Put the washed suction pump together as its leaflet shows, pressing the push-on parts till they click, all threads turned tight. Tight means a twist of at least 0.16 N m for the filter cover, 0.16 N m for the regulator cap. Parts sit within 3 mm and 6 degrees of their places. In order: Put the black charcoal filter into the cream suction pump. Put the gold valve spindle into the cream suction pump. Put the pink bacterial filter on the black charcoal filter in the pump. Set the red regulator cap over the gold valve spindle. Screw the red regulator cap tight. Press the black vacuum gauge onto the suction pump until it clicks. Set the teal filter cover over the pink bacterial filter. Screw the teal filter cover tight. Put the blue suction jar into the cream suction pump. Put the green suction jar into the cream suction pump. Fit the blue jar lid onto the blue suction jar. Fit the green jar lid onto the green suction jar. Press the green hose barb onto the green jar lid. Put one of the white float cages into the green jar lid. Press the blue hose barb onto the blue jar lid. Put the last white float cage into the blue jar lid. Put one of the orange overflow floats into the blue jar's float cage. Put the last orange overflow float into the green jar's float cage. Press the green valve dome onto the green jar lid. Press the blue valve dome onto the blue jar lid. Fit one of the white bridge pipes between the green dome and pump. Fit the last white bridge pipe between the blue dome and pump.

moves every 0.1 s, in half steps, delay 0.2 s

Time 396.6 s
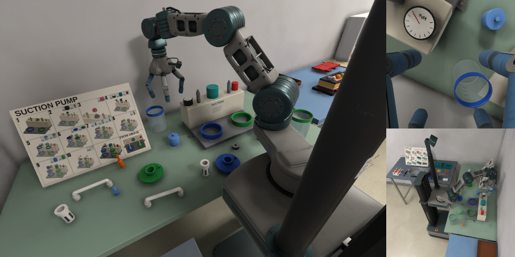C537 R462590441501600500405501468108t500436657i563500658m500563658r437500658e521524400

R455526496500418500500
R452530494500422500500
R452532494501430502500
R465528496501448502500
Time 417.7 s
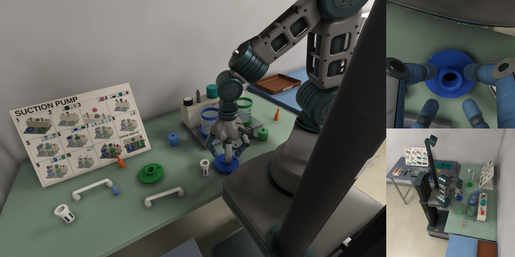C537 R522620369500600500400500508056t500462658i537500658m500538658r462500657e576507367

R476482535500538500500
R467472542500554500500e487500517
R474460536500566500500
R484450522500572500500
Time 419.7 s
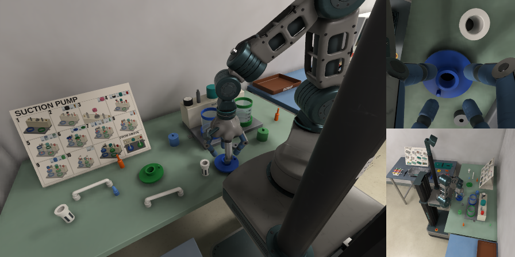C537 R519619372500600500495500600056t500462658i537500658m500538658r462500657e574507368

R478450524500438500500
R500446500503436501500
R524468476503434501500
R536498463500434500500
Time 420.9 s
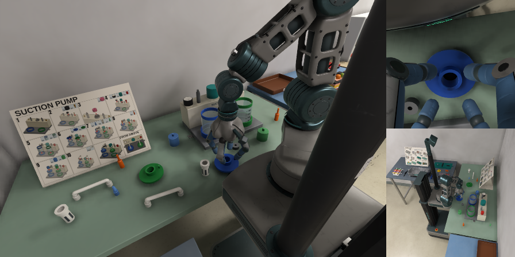C537 R522620369500600500411500545056t500462658i537500658m500538658r462500657e574506370

R500514500t500505500i495500500m500494500r505500500
R502528499
R501534497t500505500i495500500m500494500r505500500
R500532500t500505500i495500500m500494500r505500500e476510491
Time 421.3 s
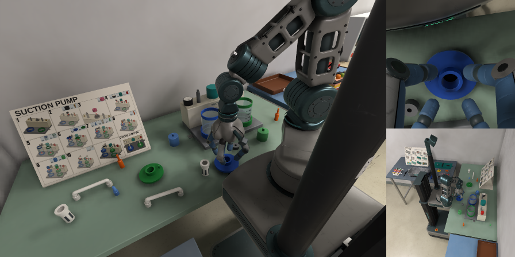C537 R522623369500600500411500545049t500466658i534500658m500534658r465500657e572506370

R500520500t500505500i495500500m500494500r505500500
Rt500505500i495500500m500494500r505500500
Rt500505500i495500500m500494500r505500500
Rt500505500i495500500m500494500r505500500
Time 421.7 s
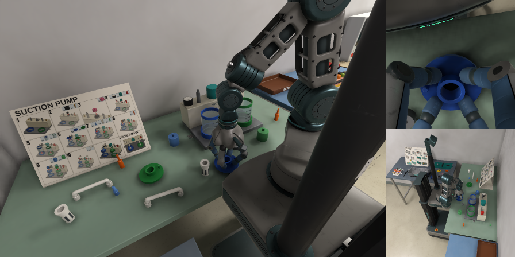C537 R522628369500600500411500546036t500472658i529500658m500527658r471500657e568507369

R500498500t500500499i495500500m500499500r505500500
R500484500t500505498i494500498m500493497r506500498
R501468502500502500500t500512494i484500492m500482491r516500492
R499454509500510500500t500518491i475500486m500473485r525500486
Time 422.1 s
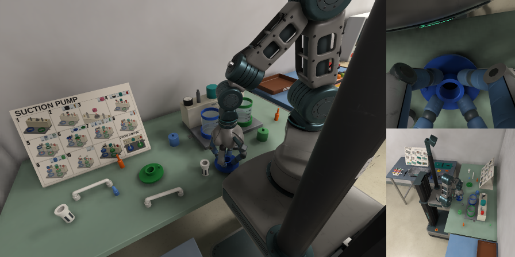C537 R522626369500600500411500546033t500473658i526500658m500526658r474500658e570507369

R496446520500522500500t500519491i474500485m500472484r526500485
R493434532500536500500t500518492r526500486
R490426541499546498500
R490424547499554498500
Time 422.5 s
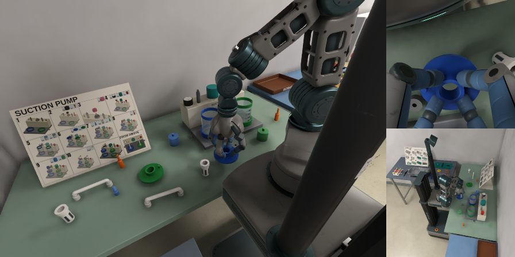C537 R521614373499600500419499559030t500475657i524500657m500524657r475500657e579506369

R489428550500558500500m500473485
R487434552500562500500
R487440557502562499500
R486446561501562497500
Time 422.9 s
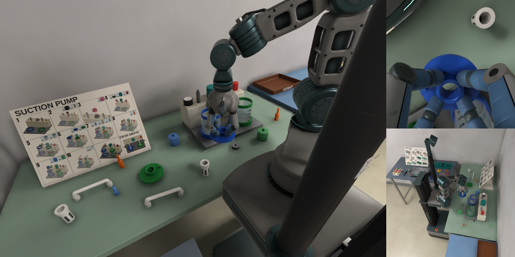C537 R519598384499600499452500587030t500475657i524500657m500524657r475500657e584505369

R485450566500562500500
R483460573500560500500
R483472577502556499500
R481496580502550499500
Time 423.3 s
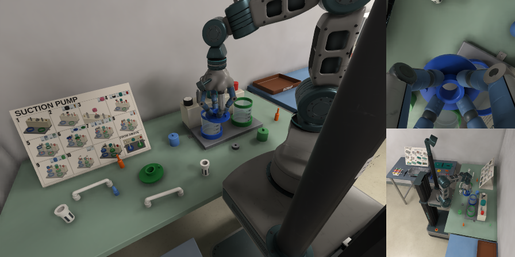C537 R515587400500600499502501600030t500475657i524500657m500524657r475500657e581506371

R483520573500544500500
R487532550500532500500
R492532528503518501500
R499520509503508501500
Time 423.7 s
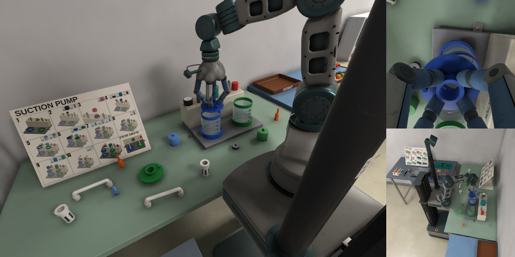C537 R512590413500600499529501596030t500475657i524500657m500524657r475500657e572507377

hold
hold
hold
R498508501500498500500
R497518503500496500500
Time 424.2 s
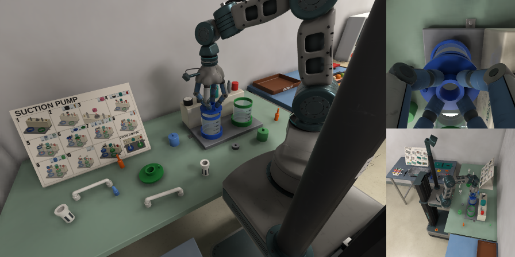C537 R512593414500600500532500595030t500475657i524500657m500524657r475500657e572508378

R497526503
R498530501
R501530497
R502536499
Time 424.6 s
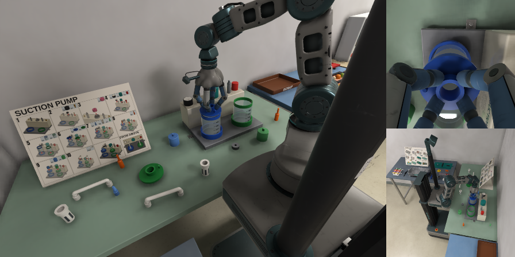C537 R512597415500600500531500595030t500475657i524500657m500524657r475500657e570508379

R500538500
R500534500
R500524500
R500510500
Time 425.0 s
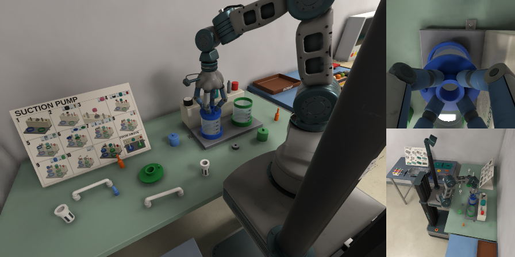C537 R512597415499600501531500595030t500475657i524500657m500524657r475500656e570508379

R500498500
R502488499
R502486499
R500492500
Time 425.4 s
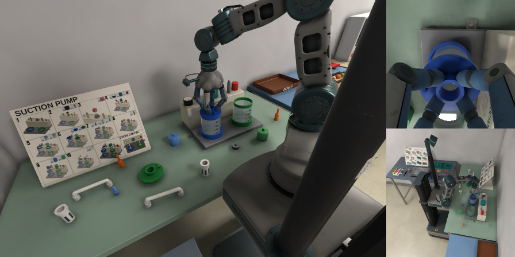C537 R512597415500600500531500595030t500475657i524500657m500524657r475500657e570508379

hold
hold
hold
R501506497t500514494i480500491m500479490r520500491
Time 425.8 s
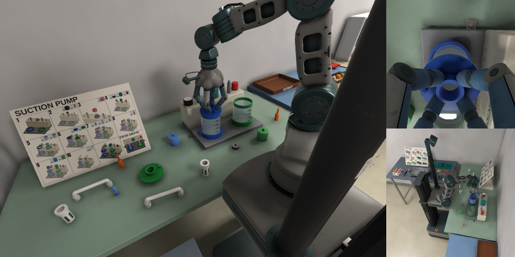C537 R512596415500600500531500595030t500475657i524500657m500524657r475500657e570508379

R501514497t500505498i493500497m500493497r507500497
Rt500499500i501500500m500501500r499500500
R502498499t500497500i503500500m500503500r497500500
R500482500t500495500i505500500m500505500r495500500
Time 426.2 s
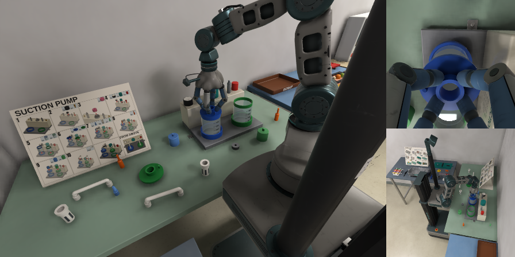C537 R512597414500600500531500595032t500473657i526500657m500525657r474500657e570508379

R496462495t500489500i512500500m500512500r489500500
R476446478500498500500t500491500i510500500r491500500
R453446458500496500500m500507500
R430466439499496498500
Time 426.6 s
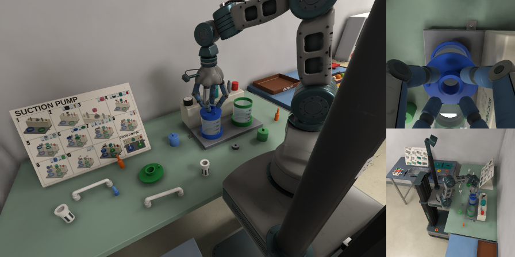C537 R510590412499600500530500595052t500463657i535500657m500535657r465500657e571507378

R415492426499496498500e447510498
R410518422500494500500e437518499
R412534423500494500500e430518497
R415544425500494500500e425512497
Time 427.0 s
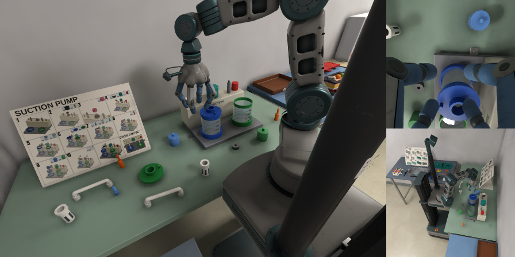C537 R493587397500600500527500596056t500462657i538500657m500538657r463500657e561509377

R413552427499494503500e420520494
R415554426499494503500e421524490
R420552427501494502500
R417556430501494502500
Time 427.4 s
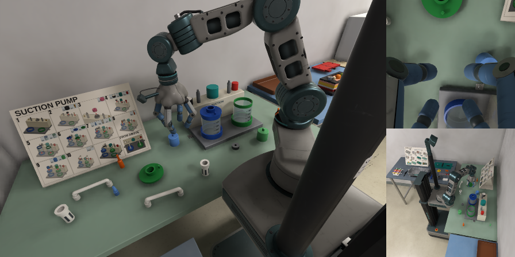C537 R474597381501600500523500597056t500462657i538500657m500538657r463500657e543513376

R417560432499494503500
R427564437499494503500
R439566446
R459560465501498502500
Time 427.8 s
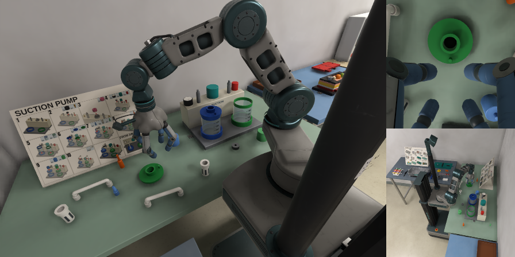C537 R455612365501600500518500598056t500462657i538500657m500538657r463500657e524520371

R481546485501498502500
R495524497
hold
R500500500
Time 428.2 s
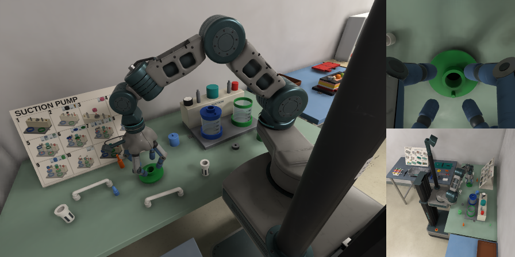C537 R451620361500600500517500599056t500462657i538500657m500538657r463500657e516525369

hold
R500502500t500504500i496500500m500496500r504500500
R499508503
R498516507t500504500i496500500m500496500
R498522507t500504500i496500500m500496500r504500500
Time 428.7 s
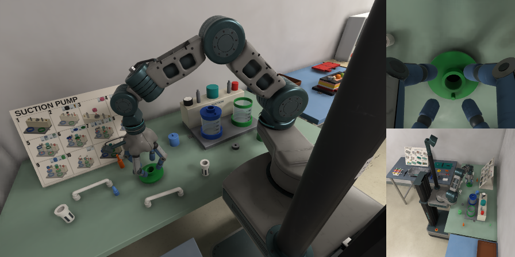C537 R451621361500600500517500599051t500465657i535500657m500535657r465500657e516525369

R500526506t500504500i496500500m500496500
R499526503t500504500i496500500m500496500r504500500
R501520502t500504500i496500500m500496500r504500500e496516499
R500512500t500504500i496500500m500496500
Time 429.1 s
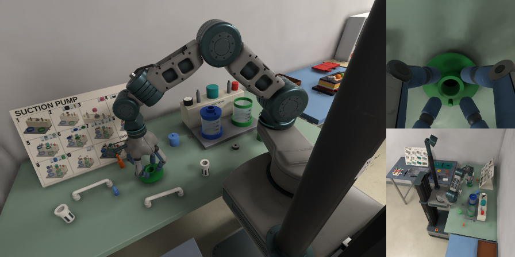C537 R450626362500600500517500599041t500470657i531500657m500531657r469500657e514527369

Rt500504500i496500500m500496500r504500500
Rt500504500i496500500m500496500r504500500
Rt500499500i496500500m500501500
R503498501t500501500i499500500m500499500r501500500
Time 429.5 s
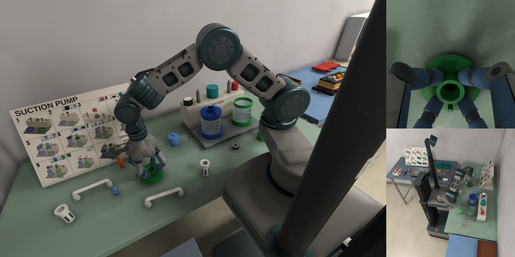C537 R450628362500600500517500599034t500474657i527500657m500527658r473500657e514529369

R503484501t500507497i490500496m500489495r510500496
R503466503500502500500t500514494i480500490m500478490r520500490
R519454513500508500500t500517492i474500486m500473486r527500486
R538448526500514500500
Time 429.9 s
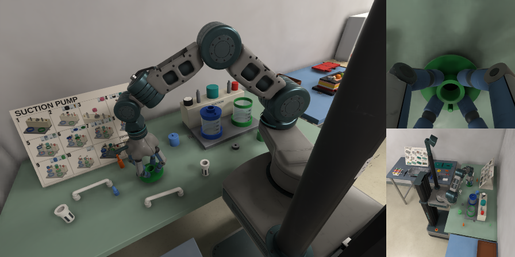C537 R451624363500600500518500598031t500475657i525500657m500526657r474500657e515527369

R557438540500524500500r525500487
R571432551499532498500
R579432555499536498500
R581436556500540500500
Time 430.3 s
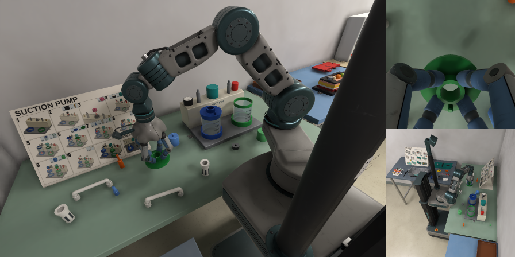C537 R462611371500600500534500594030t500476656i524500657m500525657r475500657e529519373

R581438556499542498500
R582442558499544498500
R580448558499548498500
R582450558499550498500
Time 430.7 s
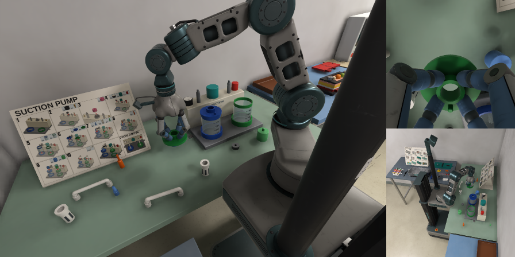C537 R480598383499600500561501579030t500476656i524500657m500525657r475500657e549511376

R582454558499548498500
R582458560499548498500
R585462561501550497500
R587466560501550497500
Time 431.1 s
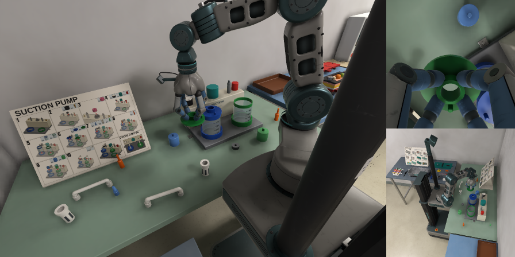C537 R498588396499600499586501551030t500476656i524500657m500525657r475500657e566507376

R587472562500548500500
R588478564500546500500
R590486564499546498500
R590494565499544498500
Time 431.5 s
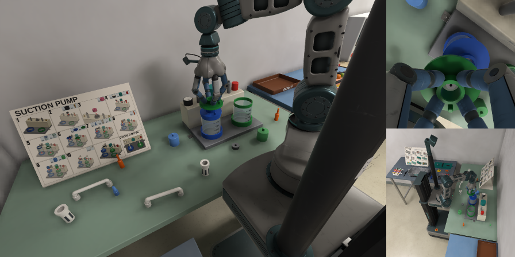C537 R517582409499600500599501517030t500476656i524500657m500525657r475500657e579506373

R591506567501542497500
R591518567502540499500
R587534562502534499500
R579544556499528498500
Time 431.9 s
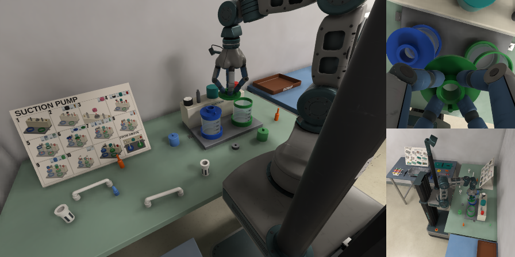C537 R537583424499600500599501484030t500476656i524500657m500525657r475500657e586506372

R555546541500520500500e507510517
R528540522502514499500e504510513
R511522507
R501506502
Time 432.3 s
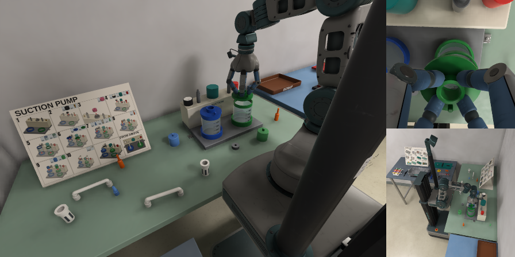C537 R550592433500600499595500468030t500476656i524500657m500525657r475500657e587508375

hold
hold
hold
hold
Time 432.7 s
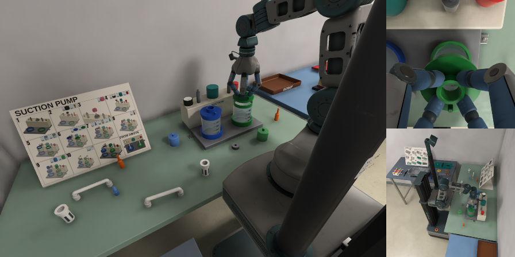C537 R550593433500600500595500467030t500476656i524500657m500525657r475500657e587508375

R502508499
R502518499
R502526499
R500530500
R499530498
